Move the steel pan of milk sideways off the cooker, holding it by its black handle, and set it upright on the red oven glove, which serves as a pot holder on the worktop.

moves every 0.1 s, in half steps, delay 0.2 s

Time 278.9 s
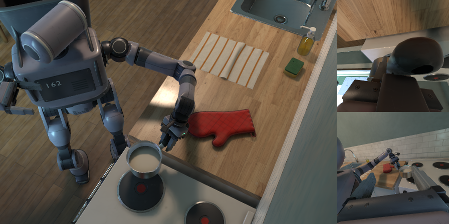C557 R382755432599507492492501400094e292812420 L495818418466589469567500425031e515800500

L498496501497500505500
L499496498495500507500
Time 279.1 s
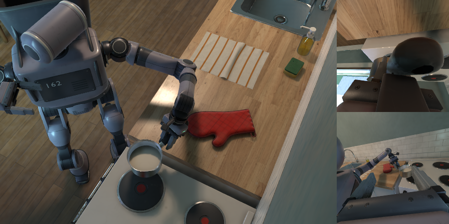C557 R382755432599507492492501400094e292812420 L495817418466589468568500426031e516799501

hold
L500494500
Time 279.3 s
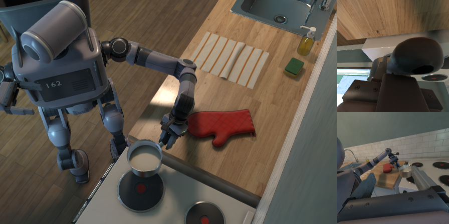C557 R382755432599507492492501400094e292812420 L495817418465588468568500426031e516800501

hold
hold
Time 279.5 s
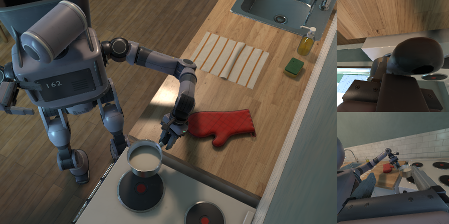C557 R382755432599507492492501400094e292812420 L495817418465588468568500426031e516800501

L513494509
L531494524495496504500
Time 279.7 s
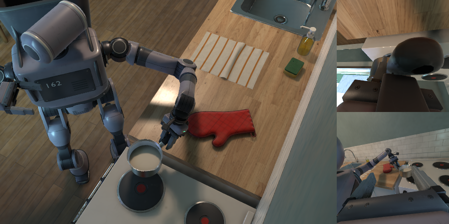C557 R382755432599507492492501400094e292812420 L495817418465588468568500426031e516800501

L548492543495488504500
L557492559498480504500
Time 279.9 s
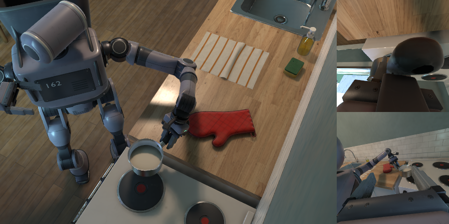C557 R382755432599507492492501400094e292812420 L498817420465588467568500427031e516799504

L566492573500472503500
L571494582500468503500
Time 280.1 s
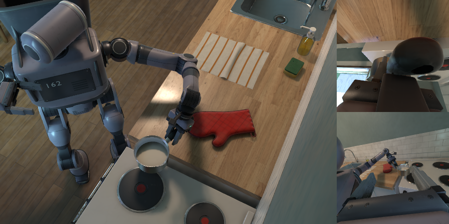C557 R382755432599507492492501400094e292812420 L504817426467587464573500432031e518797512

L573494585500466503500
L573492585500464503500
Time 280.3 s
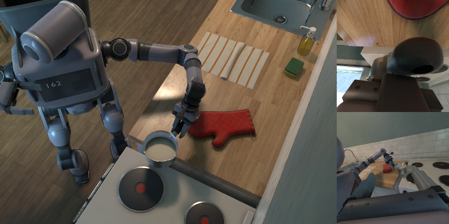C557 R382755432599507492492501400094e292812420 L512817435472588461581500441031e518792524

L573492585498462501500
L573494585497462503500e461414587
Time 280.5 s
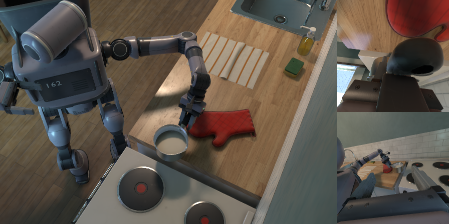C557 R382755432599507492492501400094e292812420 L520816444477588458588501453031e517782536

L575494583497462503500
L576494579497462503500
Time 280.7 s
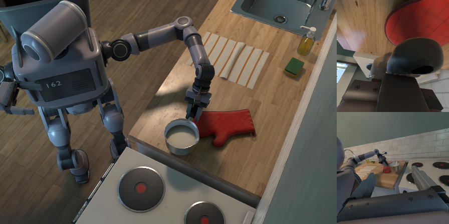C557 R382755432599507492492501400094e292812420 L528816453483588455594501465031e513772545

L574494576498462501500
L573498575498462501500
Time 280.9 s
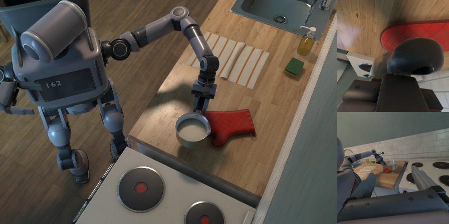C557 R382755432599507492492501400094e292812420 L536816462489588453598501479031e509767552

L569510567498468501500
L564522559497476500500
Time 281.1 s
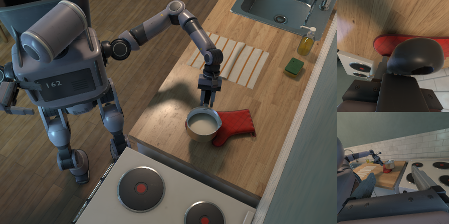C557 R382755432599507492492501400094e292812420 L544816470496588453600501493031e505764555

L543532537496486501500
L523536517
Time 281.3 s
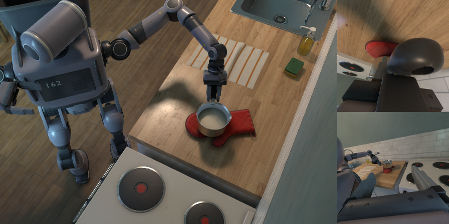C557 R382755432599507492492501400094e292812420 L551819477500588453600501503031e504763557

L505532503
L500524500
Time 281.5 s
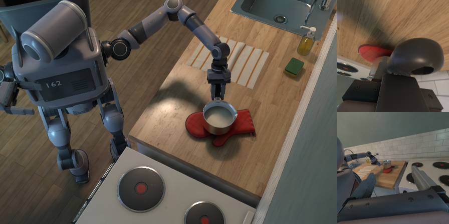C557 R382755432599507492492501400094e292812420 L554823479501588453600502506031e504764557

L496516501
L497510500
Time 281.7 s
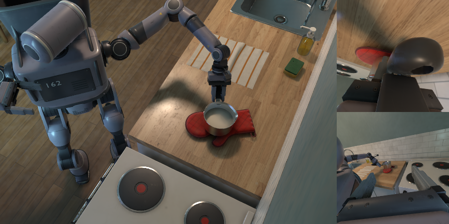C557 R381755432599507492492501400094e292812420 L554825479502587451600501505031e504764558

hold
hold
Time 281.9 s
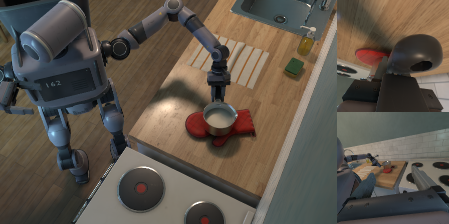C557 R382755432599507492492501400094e292812420 L554825479502587451600501505031e504764558

L500508497504500499536
hold
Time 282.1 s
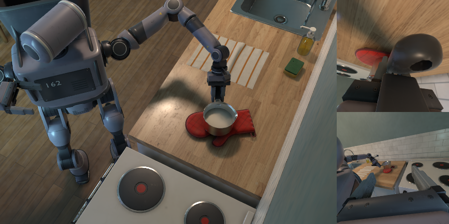C557 R382755432599507492492501400094e292812420 L554826479502587451600501505031e504764558

hold
hold
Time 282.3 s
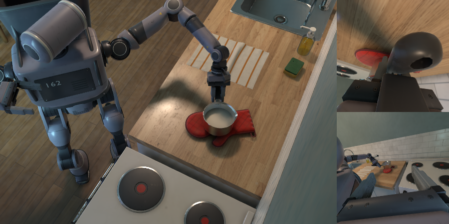C557 R382755432599507492492501400094e292812420 L554826479503588452600500505045e504764557

L498498501
L498480507
